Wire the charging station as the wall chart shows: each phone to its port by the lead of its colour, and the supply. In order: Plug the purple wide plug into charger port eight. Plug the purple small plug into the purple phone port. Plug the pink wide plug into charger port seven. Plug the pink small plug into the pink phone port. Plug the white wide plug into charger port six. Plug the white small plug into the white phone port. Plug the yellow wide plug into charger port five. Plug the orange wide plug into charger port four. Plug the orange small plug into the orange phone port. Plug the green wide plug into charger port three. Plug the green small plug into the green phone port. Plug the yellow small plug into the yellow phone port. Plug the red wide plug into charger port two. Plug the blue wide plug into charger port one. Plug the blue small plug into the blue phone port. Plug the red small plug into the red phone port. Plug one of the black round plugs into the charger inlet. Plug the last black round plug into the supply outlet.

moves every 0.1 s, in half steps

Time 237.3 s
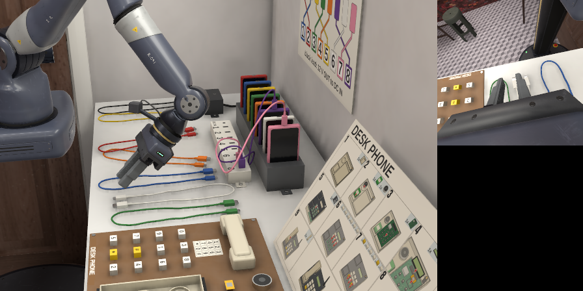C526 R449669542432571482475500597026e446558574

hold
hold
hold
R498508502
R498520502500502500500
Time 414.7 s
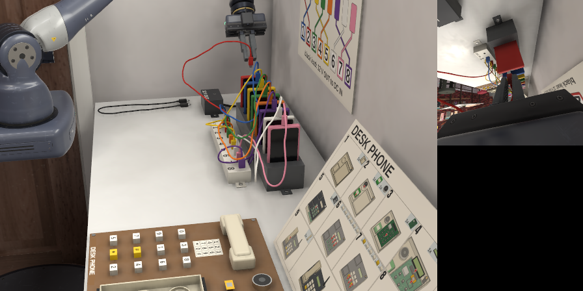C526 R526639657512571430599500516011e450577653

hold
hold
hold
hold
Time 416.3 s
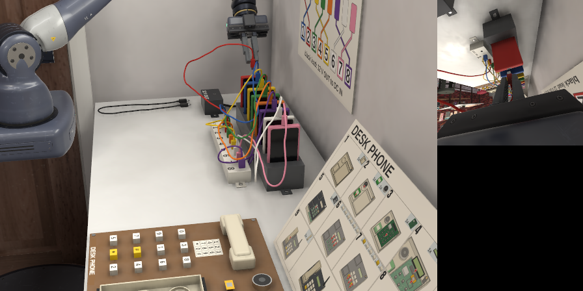C526 R527639653512571430599500516011e451576651

R501500488
R501500488
R501502488
R500506490498500500500
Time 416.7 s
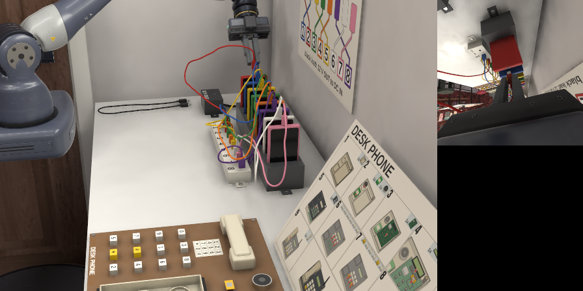C526 R528640651512571430599500516011e451575650

R500508494
R500510496
R498508496
R498508498
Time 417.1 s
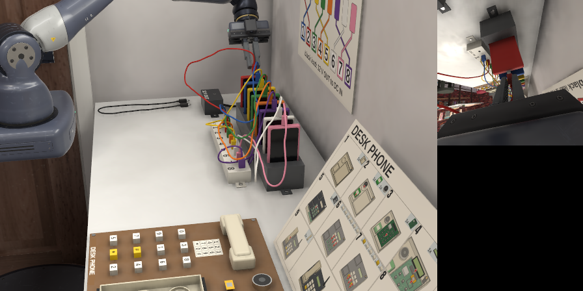C526 R528642650512570430599500516011e451576650

R498508498
R498512498
R498514498
R498518498
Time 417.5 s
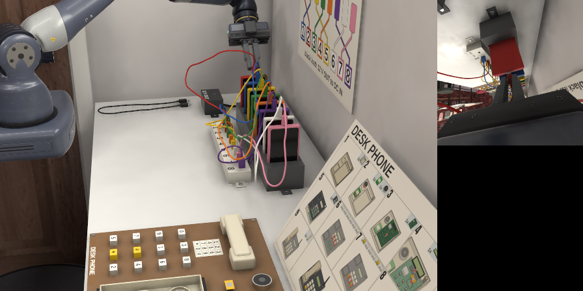C526 R528643651512570429599500516011e452577650

R498520496
R498522496
hold
hold
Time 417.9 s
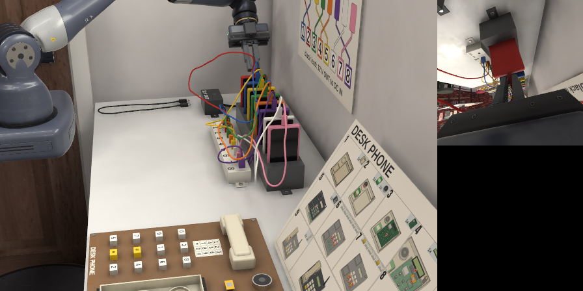C526 R528644651512569429599499516011e452578650

hold
R500506498502500502500
R500498498500500500510
hold
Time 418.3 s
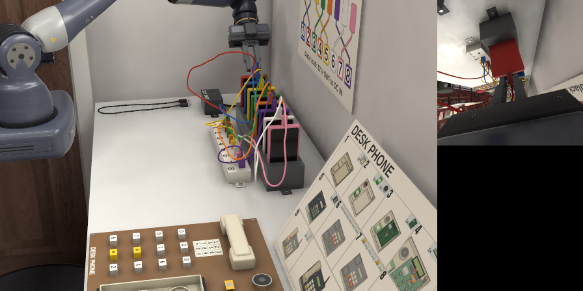C526 R528644651512569429599500516016e452578650

R500496498
hold
hold
hold
hold
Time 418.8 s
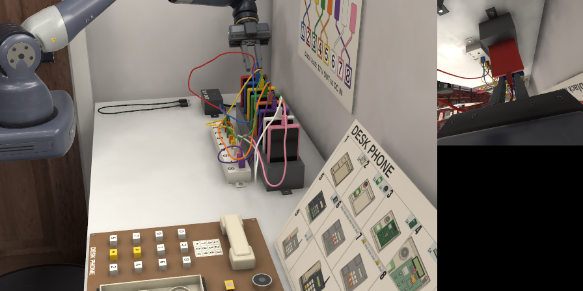C526 R528644651512569429599499516021e452578650

R496488508
R495472520502500500500
R494444534506498496500
R494420540512496491500
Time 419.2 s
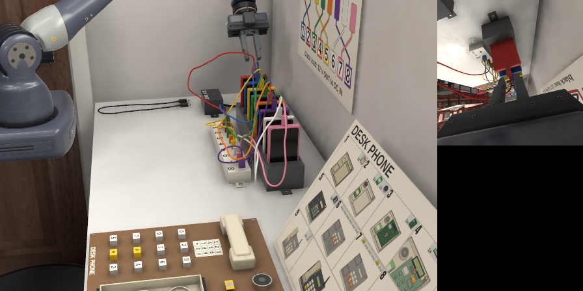C526 R527636657514571431598497517021e450576652

R496408538529494485500
R499412528545492480500
R497420520555494479500
R493434518559498481500
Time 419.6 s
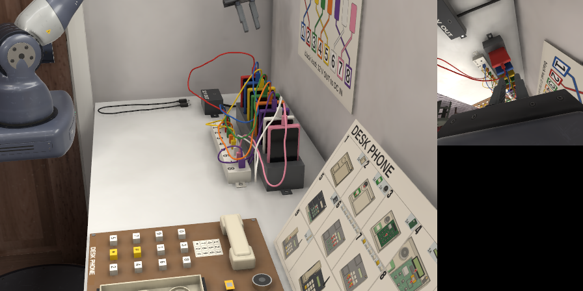C526 R527618663528587459596477517021e441557644

R477450523559502483500
R459468530559504487500
R445494532560508493500
R439518531560514497500
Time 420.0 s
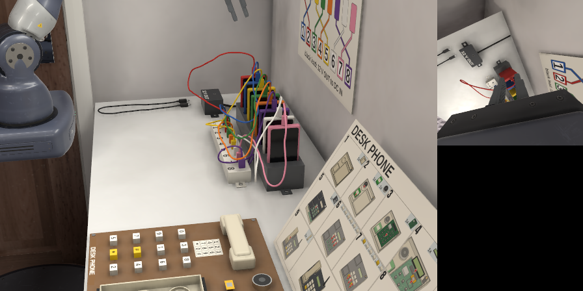C526 R518614670535594498594465499021e427540632

R437534531560520499500
R439540529558526501500
R443542527554530504500
R443542525552534504500
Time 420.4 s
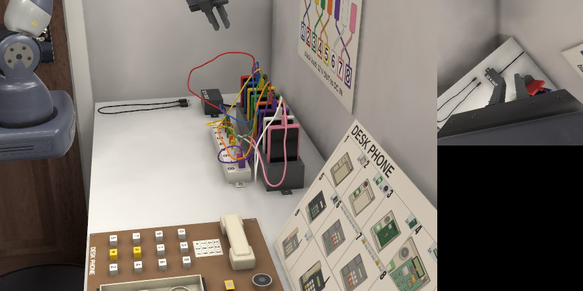C526 R505623677537588530590473466021e417533625

R443540525546538504500
R443540523544540504500
R447538520538540504500
R451536516532540503500
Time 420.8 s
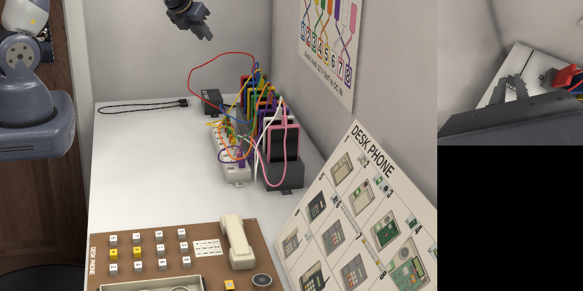C526 R493632682547577543575491435021e412530624

R455536516526538503500
R458534512520534501500
R460534510516532501500
R460538510514534499500
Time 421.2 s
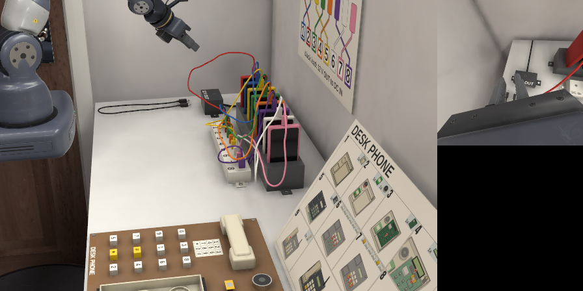C526 R485638684556572541558501419021e410530628

R460550512512538497500
R460566508508542498500
R466582504500540498500
R474590501492530498500
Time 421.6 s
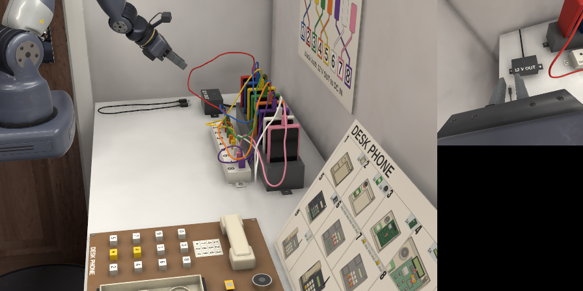C526 R477652686568569526531505405021e412537642

R484584499492518500500
R494566498494508502500
R498544496496502504500
R498526498
